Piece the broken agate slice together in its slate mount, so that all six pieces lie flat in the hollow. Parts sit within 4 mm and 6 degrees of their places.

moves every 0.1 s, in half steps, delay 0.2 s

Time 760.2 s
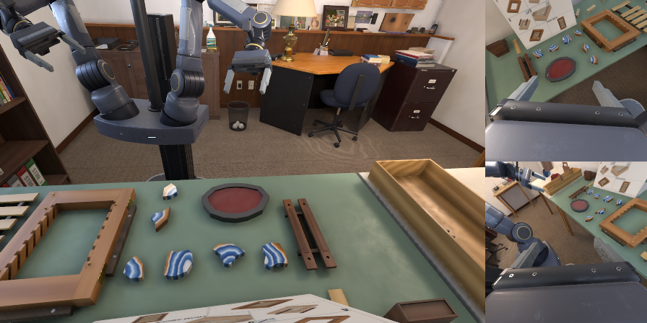C536 R373545436585548478463524410110e322500526 L508558418478566428411517543110e462492504

hold
B500503500
B501510500
L502500500 B503520500
B504531500
B505541500
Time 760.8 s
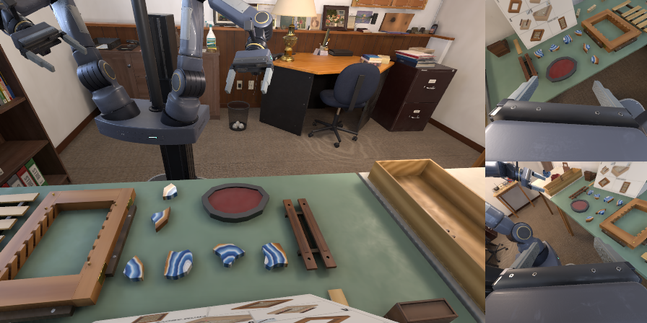C536 R376545436585548478463524410110e326500525 L511558417479566428411518543110e466492503

B506549500
B507556500
B508562500
B508566500
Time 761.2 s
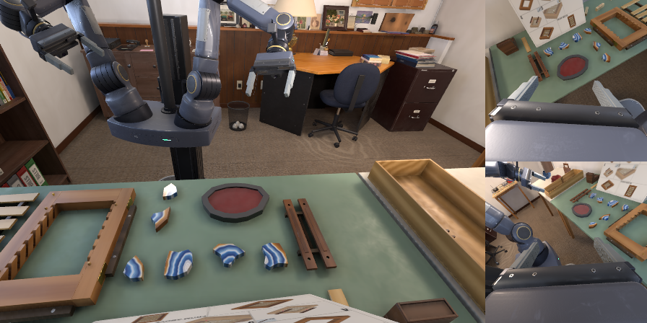C536 R396545430585548478463524410110e345500520 L531558412478566428411518543110e485492498

B508568501
B508568501
B508569500
B508565500
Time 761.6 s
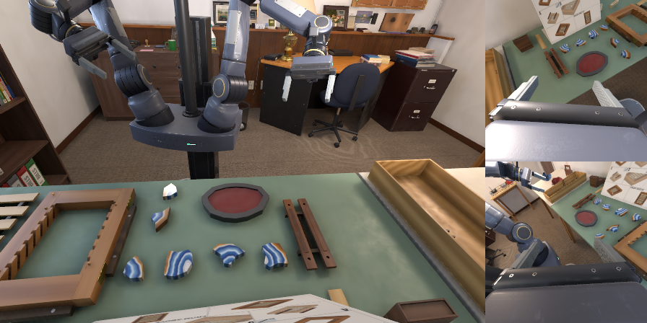C536 R424545423585548478463524410110e373500512 L559558405478566428411517543110e513492491

B508563500
B507556500
B506549500
B505540500
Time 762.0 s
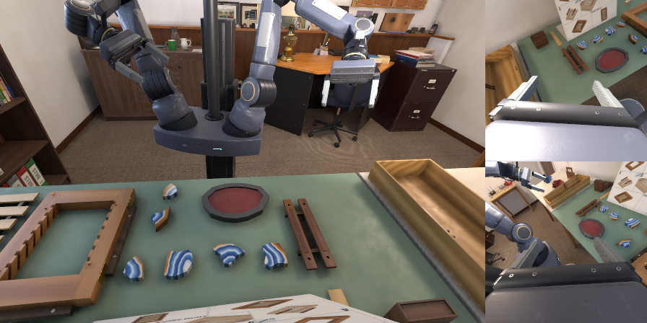C536 R451545416585548478463524410110e399500506 L585558398478566428411517543110e539492484

B504532500
B503521500
B501511500
hold
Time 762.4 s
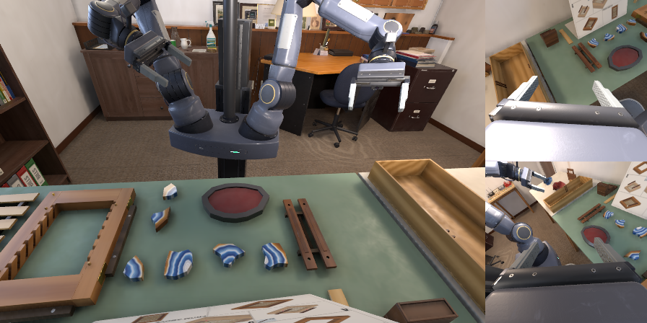C536 R465545413585548478463524410110e413500502 L599558395478566428411517543110e553492481

hold
hold
hold
hold
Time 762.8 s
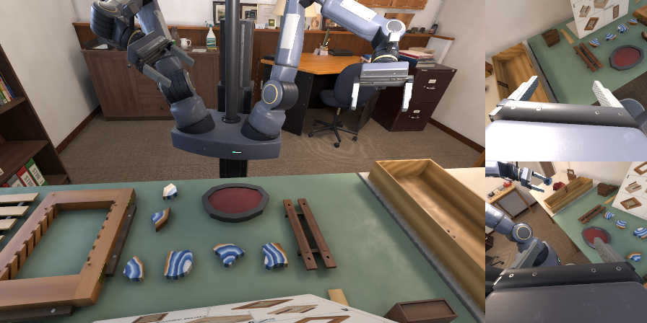C536 R465545413585548478463524410110e413500502 L599558395478566428411517543110e553492481

hold
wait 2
R500504496500500502500
R498516486500500506500
R494530474500500512500
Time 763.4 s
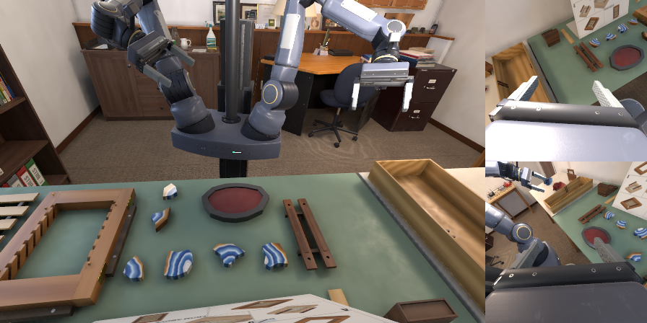C536 R465545412585549478463524410110e413500502 L599558395478566428411517543110e553492481

R492546464500498516500e510482450
R488560454498496520500e512478434
R484576446498494524500e507482418
R480586444498490524500
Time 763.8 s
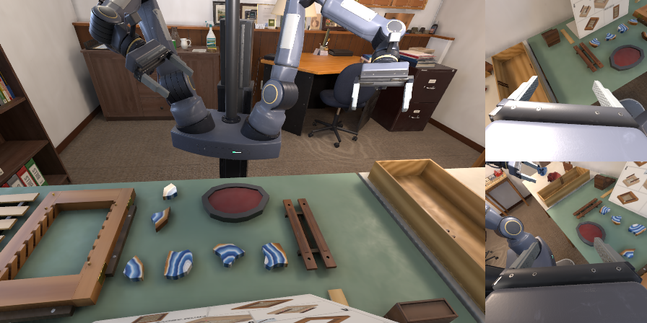C536 R463554405579557479462520410110e415496492 L600558395478566428411517543110e553492481

R478594444498488522500
R478596448498486518500e479508398
R478598452496486516500e467522400
R478598454494486510500e455534406
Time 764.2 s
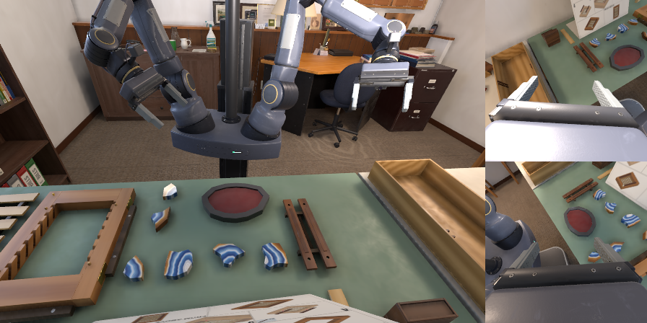C536 R459574393571569485468513406110e413495470 L600558395478566428411517543110e553492481

R482590462492484506500e453540416
R484582466490486502500e451546426
R488572472490488500500e450548442
R490556478490492498500e456546458
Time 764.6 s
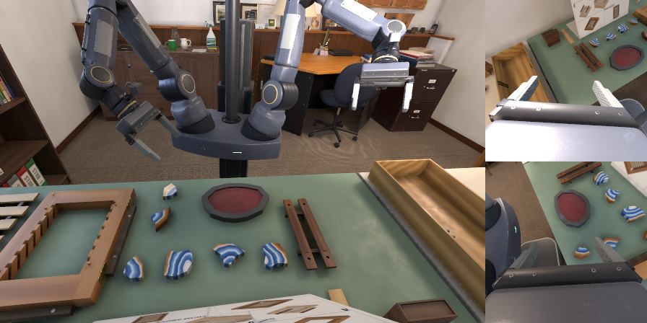C536 R455594384569572489478506403110e403504452 L599558394478566428411517543110e553492481

R492544484492494496500e462540470
R496530490494496496500e472530480
R498516494496498498500e484518488
hold
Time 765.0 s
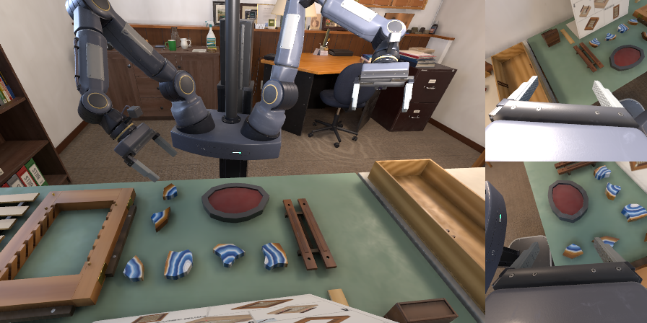C536 R454604380571569489483501401110e395513444 L599558394478566428411517543110e553492481

hold
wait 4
R500498504
hold
R500498502
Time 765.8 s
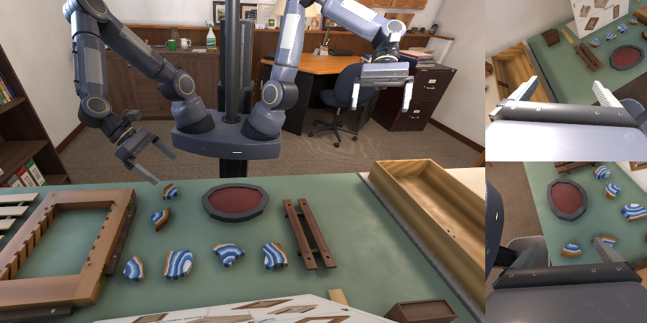C536 R454605380571569488484500401110e394513444 L599558394478566428411517543110e553492481

hold
R500498502500500500472
hold
hold
hold
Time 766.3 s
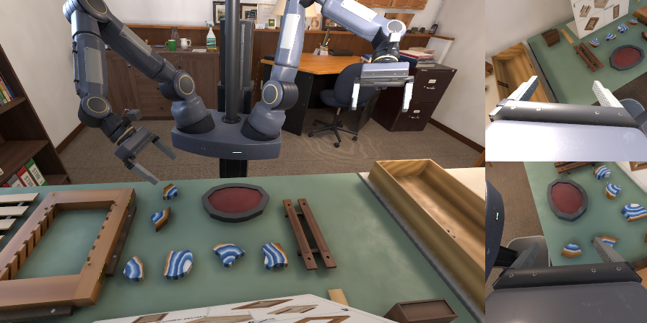C536 R454604380571569488484500401104e394513444 L599558394478566428411517543110e553492481

hold
hold
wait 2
R500510498
R500524496
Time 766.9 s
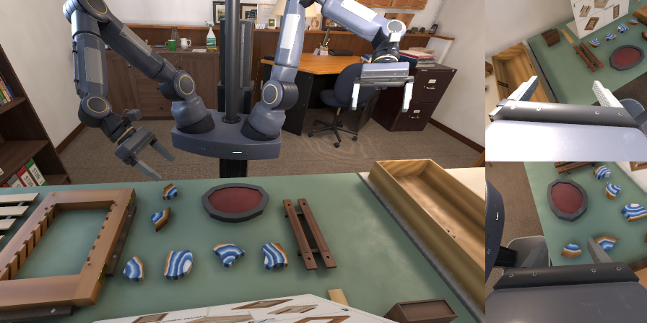C536 R454604380571569488484501401082e394513444 L599558394478566428411517543110e553492481

R500540492498500500500
R498550492
R498556494
R498554496
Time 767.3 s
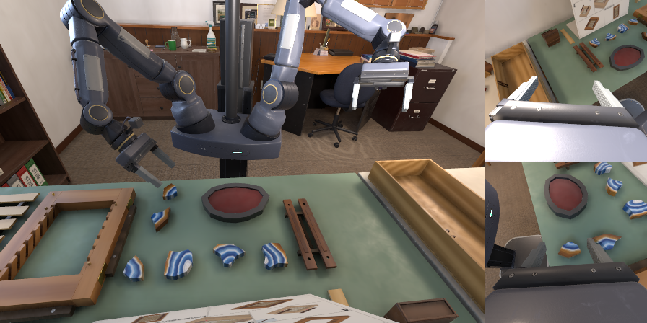C536 R454612378571569488484500401082e392518439 L599558394478566428411517543110e553492481

R498544498
R498530500
R500514502
hold
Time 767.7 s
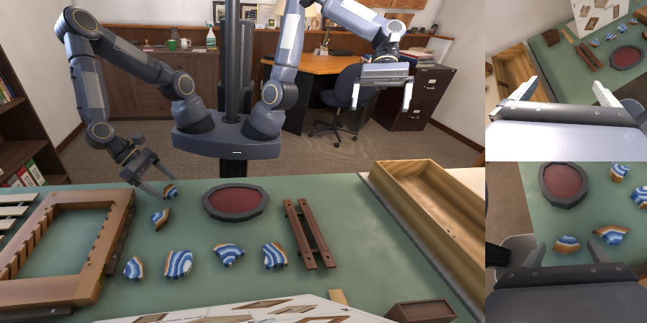C536 R453622377571569488484500401082e389524434 L599558394478566428411517543110e553492481

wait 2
R500498500500500500460
R500498500500500500460
R500500502500500500460
hold
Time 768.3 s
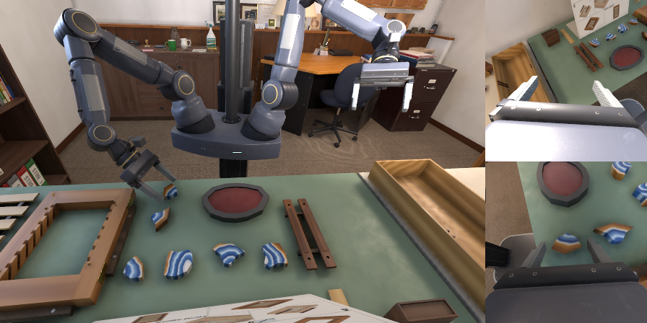C536 R453622377571569488484500401082e389525433 L599558394478566428411517543110e553492481

R500498502500500500460
R500498502500500500490
R500494502500500500490
R500490502500500500490
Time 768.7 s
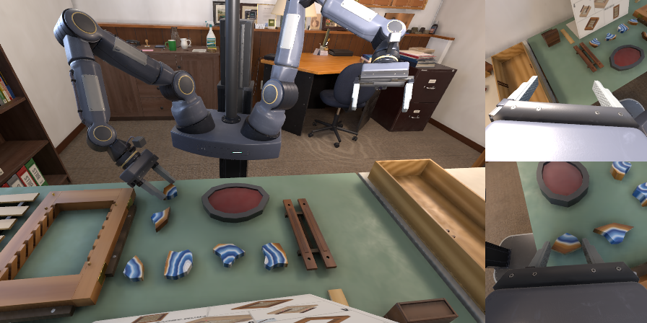C536 R453622377571569488484500401062e389525433 L599558394478566428411517543110e553492481

R500480502
R500470502
R506464502498504500500
R512462500498510500500
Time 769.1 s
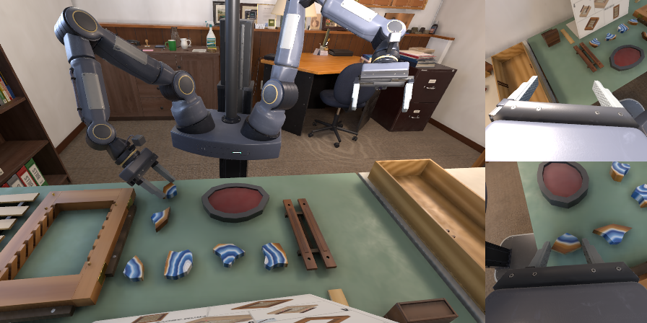C536 R453620377571569488484500401062e390522435 L599558394478566428411517543110e553492481

R522464500500520500500
R534468500500528500500
R540478500500534500500
R542488500500538500500
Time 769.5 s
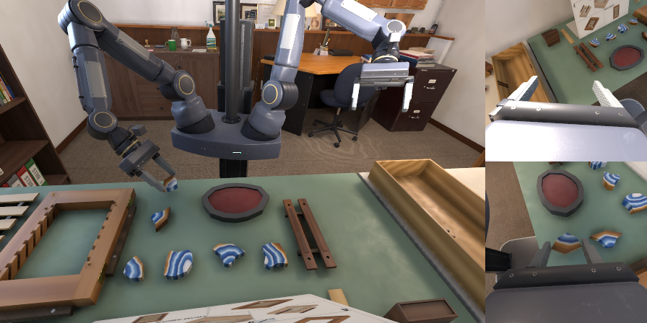C536 R457612377569569480473500404062e394516440 L599558394478566428411517543110e553492481

R542496500500538500500
R542498500498538500500
R542498500498538498500
R542498500500540500500
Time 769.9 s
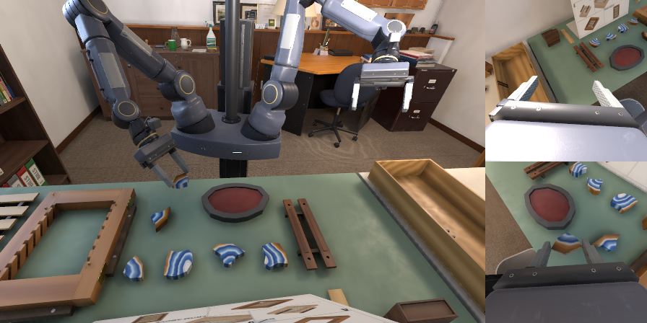C536 R466610377561570462448499415062e395514441 L599558395478566428411517543110e553492481

R542500500500540500500e498526462
R542498500500538500500e508528450
R540498498498538500500e520528442
R540498500498538500500e536524434
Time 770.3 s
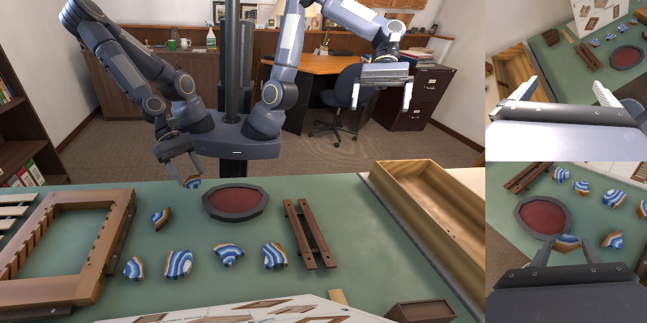C536 R475611377548569446426500433062e394519434 L599558395478566428411517543110e553492481

R542498500498538500500e553522430
R542498500500540500500
R542500498500540500500
R540498498500540500500
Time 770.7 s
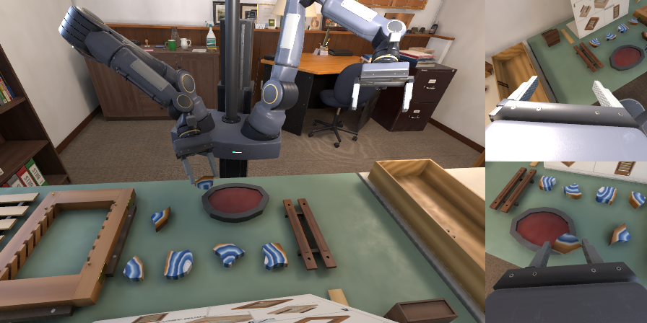C536 R484610376531569435410500456062e405524419 L599558394478566428411517543110e553492481

R540498500498538500500
R540498502498538500500
R540498500500540500500
R540498500500540500500
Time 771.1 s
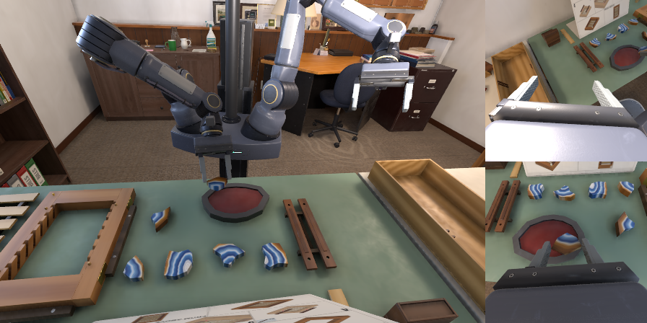C536 R493611376511569429401500484062e424527408 L600558394478566428411517543110e553492481

R542498502500538500500
R542498502500538500500
R540498502498538500500
R540498502498538500500
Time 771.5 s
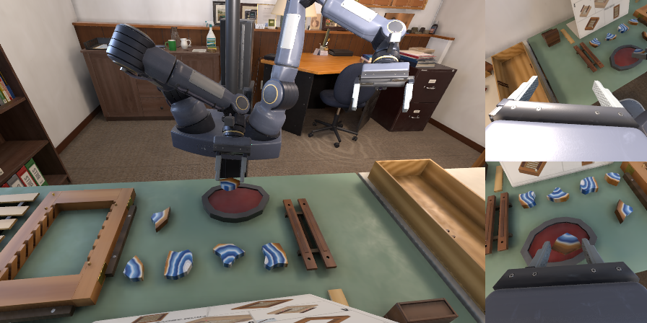C536 R502611376490569429401500513062e444531403 L600558394478566428411517543110e553492481

R542498502500538500500
R540500502500538500500e576532499
R536502502498534500500
R530504502498528500500
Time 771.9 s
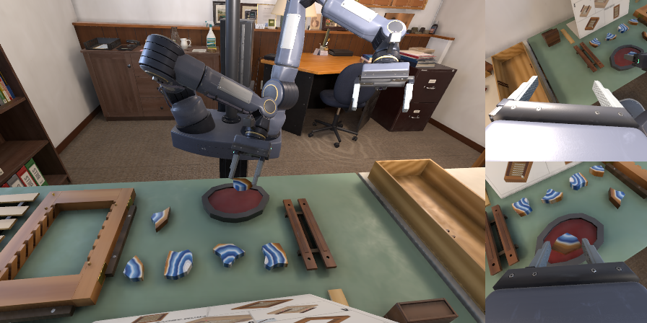C536 R511611376470569434409499541062e462536402 L600558394478566428411517543110e553492481

R518506502500518500500
R508508502500510500500
R502506500
R500504500
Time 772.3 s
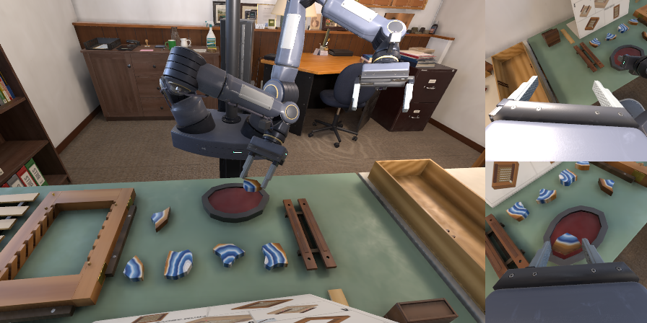C536 R517612376458569441418499557062e470540403 L600558394478566428411517543110e553492481

hold
hold
hold
hold
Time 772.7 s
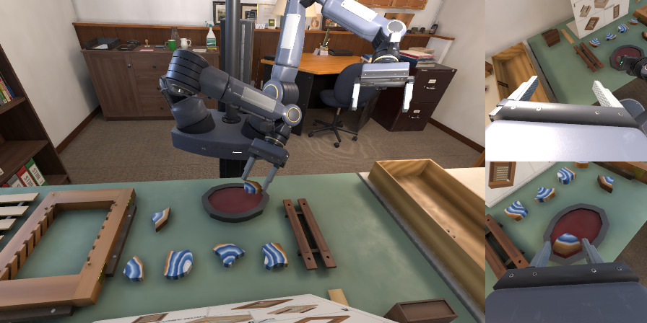C536 R517613376458569441418499557062e471541403 L600558394478566428411517543110e553492481

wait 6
R496498502
hold
hold
hold
R500500502500502500500
R502504504500504500500
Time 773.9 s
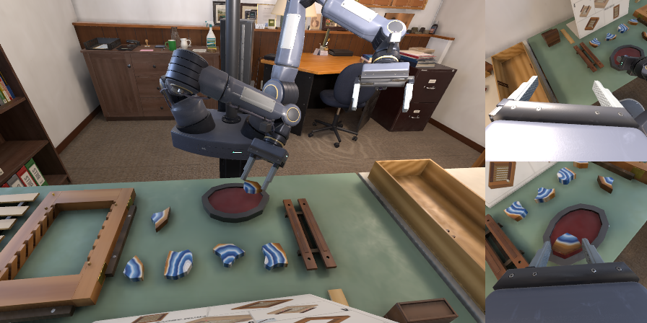C536 R517613376458569441418499557062e470541403 L600558394478566428411517543110e553492481

R502508504
R500510502
R498512502
R498514502
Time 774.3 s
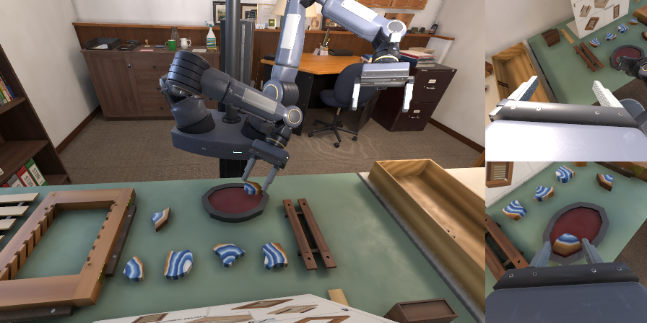C536 R517615376457569442419499559062e472542403 L600558394478566428411517543110e553492481

R498514502
R500510502
R500506504
R502504506
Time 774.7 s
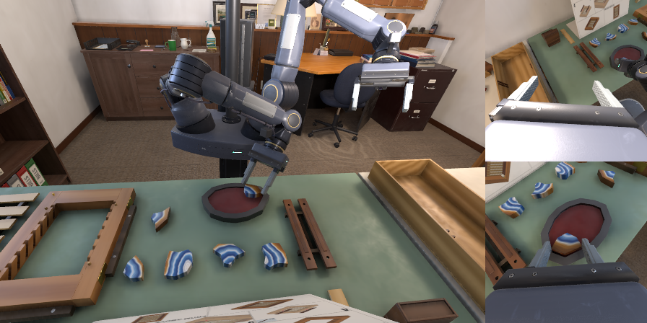C536 R517618376457569442419499559062e472544402 L600558394478566428411517543110e553492481

R502504504
R500502502
R498500502
hold
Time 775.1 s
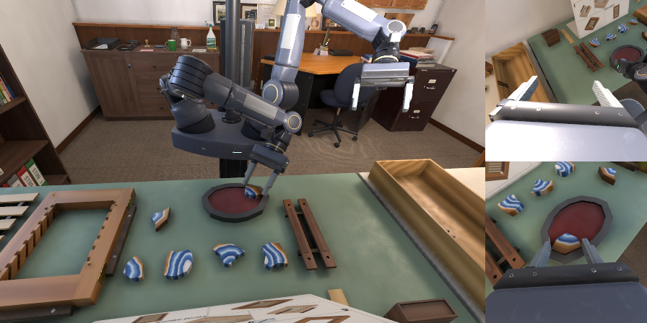C536 R518619376457569441419499559062e473544402 L600558394478566428411517543110e553492481

hold
R498500502500500500519
hold
hold
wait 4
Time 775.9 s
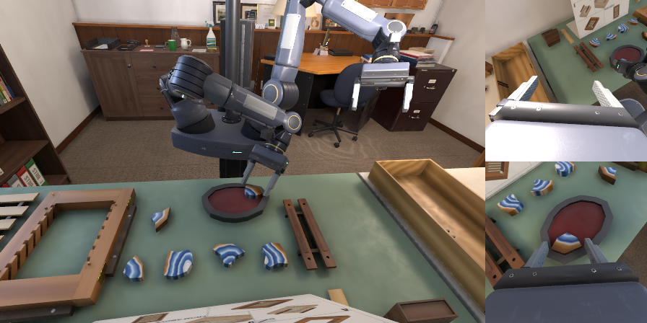C536 R518619376457569442419499559081e473544402 L600558394478566428411517543110e553492481

hold
R498494502
R498488502
R498482502
R496478498
R484476488498502500500
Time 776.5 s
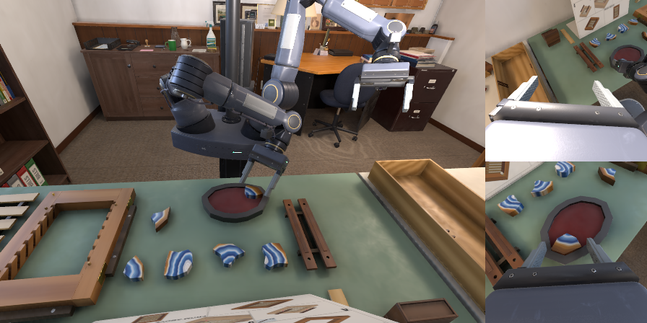C536 R517618376457569442419499559081e473543402 L600558394478566428411517543110e553492481

R466476472498506500500
R446482454498510502500
R428486435496512502500
R419494427494512504500e444502484
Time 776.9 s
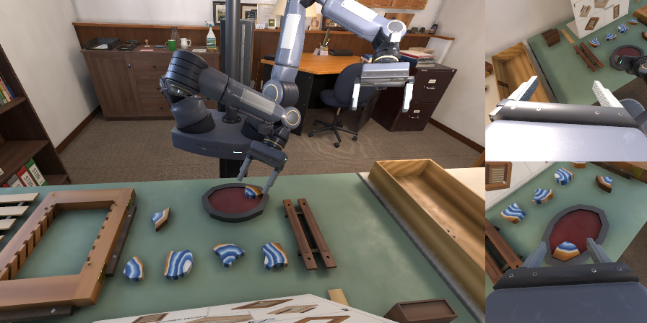C536 R513613372455568442421499561081e467540402 L600558394478566428411517543110e553492481

R415496425494514504500
R413500425494514504500
R413498423494514504500
R415498425496514504500
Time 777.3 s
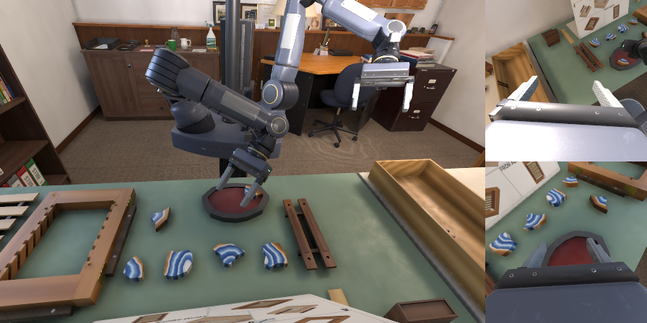C536 R496612356448565445427500569081e455541399 L600558394478566428411517543110e553492481

R415498425496514504500
R413498423494514504500
R417500425494514504500
R417504425496514506500
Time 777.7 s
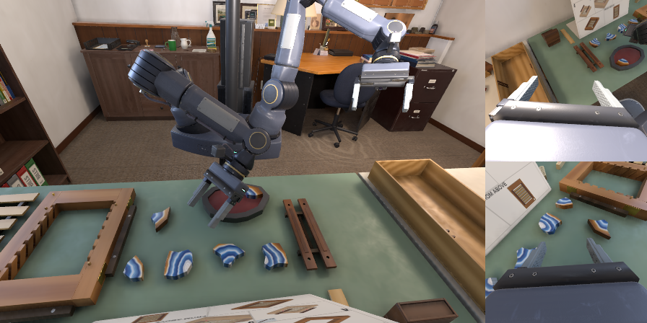C536 R478612340440562449435500576081e447542397 L600558394478566428411517543110e553492481

R419506427496512506500
R424506433496512504500
R434506444496510504500
R458504466498506502500
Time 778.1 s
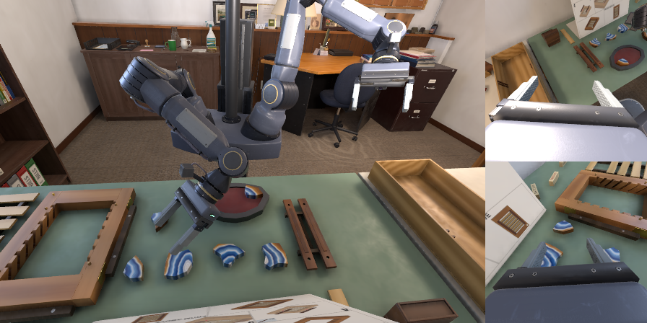C536 R460613324433558453443500582081e443548395 L600558394478566428411517543110e553492481

R478502484
R494500496498500500500
R498500500
hold
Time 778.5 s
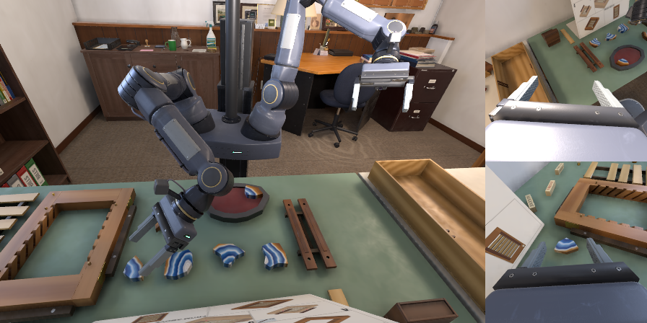C536 R452615317430556456446500584081e443551394 L600558394478566428411517543110e553492481

hold
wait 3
R498502500
R496508498
R492516498500502500500
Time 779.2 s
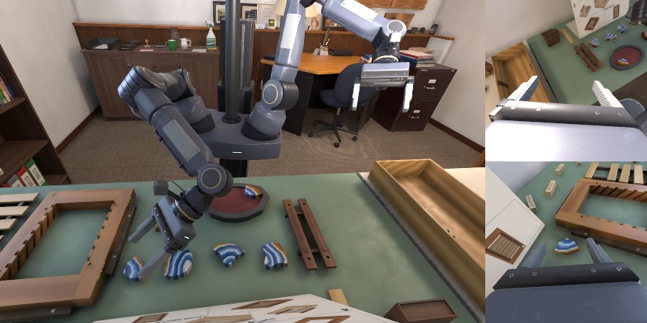C536 R452615317430556455446500584081e443551394 L600558394478566428411517543110e553492481

R490520498
R492524498
R494522498
R496518500
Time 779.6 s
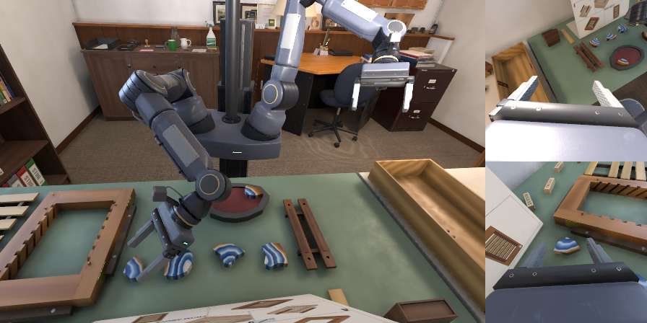C536 R451619316430556456447500585081e443554393 L600558394478566428411517543110e553492481

R496512502
R498506502
hold
hold
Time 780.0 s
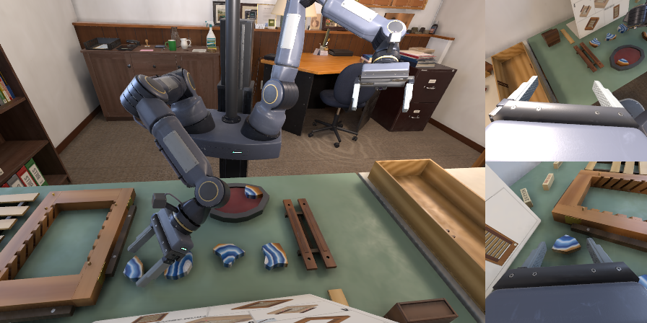C536 R451622315430556456447500585081e443556393 L600558394478566428411517543110e553492481

hold
R498498502500502500460
R498498502500502500460
R500498502500500500460
R500498502500498500460
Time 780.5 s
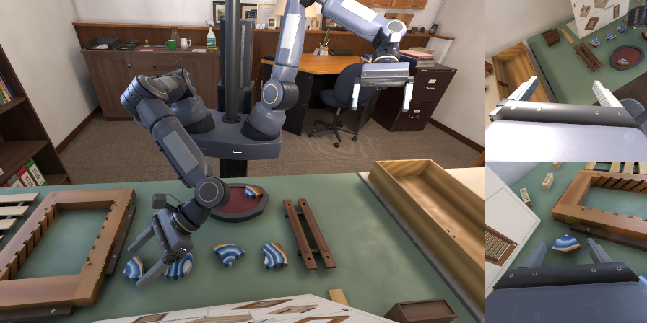C536 R451622315429556457448500585074e444556393 L600558394478566428411517543110e553492481

R498498502498500500460
R498498502498500500490
R498496502500500500490
R498490502500500500490
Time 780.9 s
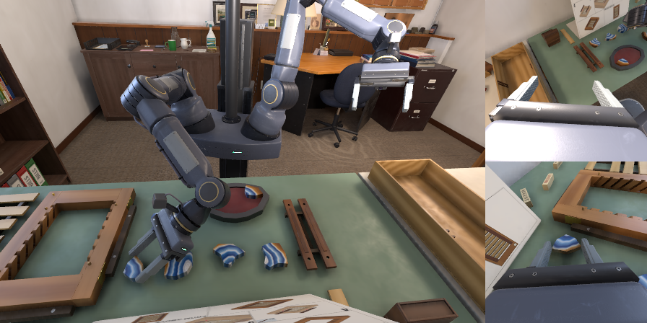C536 R451622315429556456447500585060e444556393 L600558394478566428411517543110e553492481

R498480502
R500470502
R502464504500496500500
R504462506500490500500
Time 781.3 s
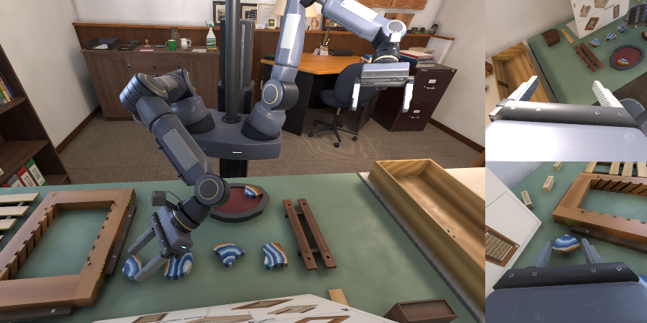C536 R451619315429556456447500585059e443554393 L600558394478566428411517543110e553492481

R506464510500480500500
R510468514500470500500
R512478518500466500500e452460520
R516488518500464500500
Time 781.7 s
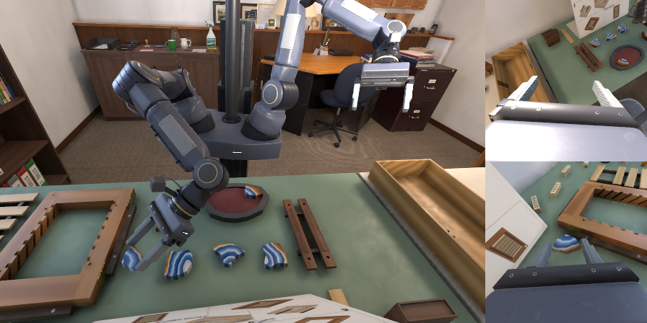C536 R452612317436556447436500577059e437545396 L600558394478566428411517543110e553492481

R516496518500462500500
R516498518500460500500
R516498518500460500500
R514498518500462500500
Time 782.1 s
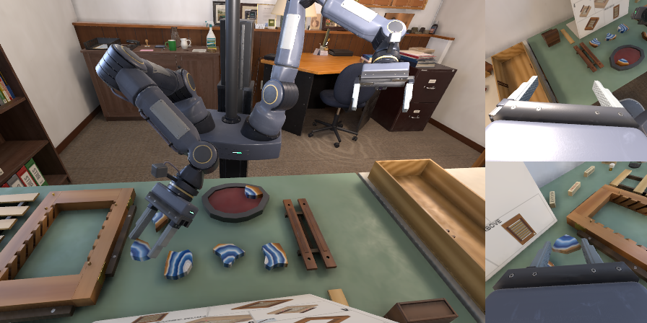C536 R456610321454555431417500556059e428538401 L600558394478566428411517543110e553492481

R516498520500460500500
R516498520500460500500
R516498518500462500500
R516500518500462500500
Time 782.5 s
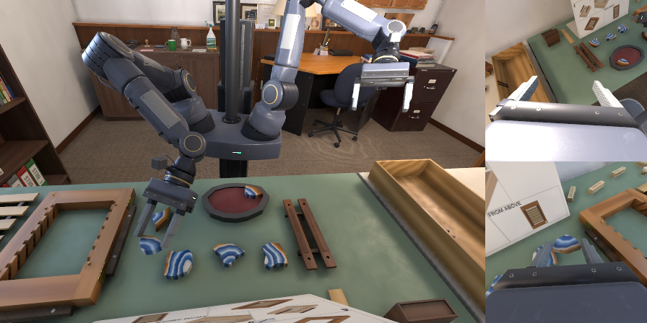C536 R460610324475555421404500529059e419533406 L600558394478566428411517543110e553492481

R518500520500460498500
R516498520500460498500
R516496520500460500500
R516498520500460500500
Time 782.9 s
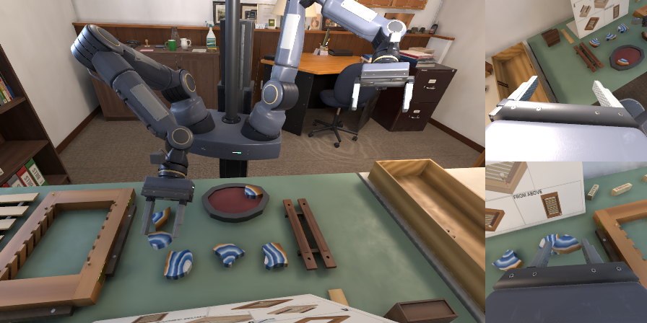C536 R463610328499556417400500501059e411531411 L600558394478566428411517543110e553492481

R516498518500462500500
R516500518500462500500
R516498520500460500500
R516498520500460500500
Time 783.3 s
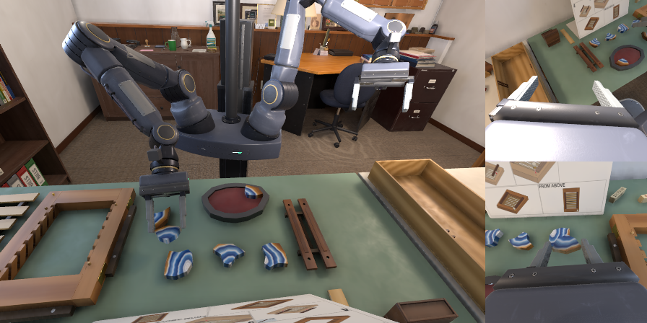C536 R467610332523556420404500472059e403530415 L600558394478566428411517543110e553492481

R516498520500460500500
R516498520500460500500
R516498520500462500500
R516498518498462498500
